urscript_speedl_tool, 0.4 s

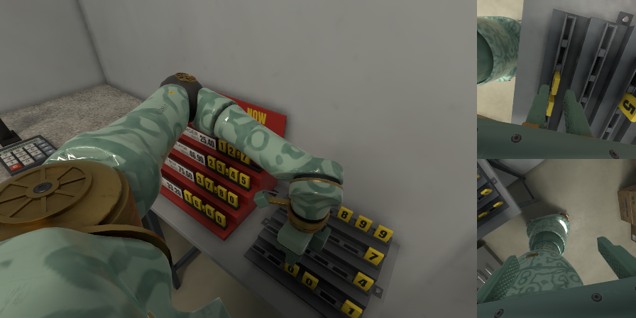R 286 125 -78, 0 100 0, 56 0 -83, 110. L 118 462 261, -1 100 0, 63 0 78, 22. Base. Head 56 38. Camera 552, 0 62 78, 100 0 0

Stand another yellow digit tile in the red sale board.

speedl(in_tool([0.000, 0.000, 0.000, 0.00, 0.00, 0.00]), a=5) # right
rq_move(0) # right
speedl(in_tool([-0.003, -0.003, 0.082, 0.00, 0.00, 0.00]), a=5) # left
rq_move(204) # left
set_base([0.000, 0.000, 0.000])
set_head([0.00, 0.00])
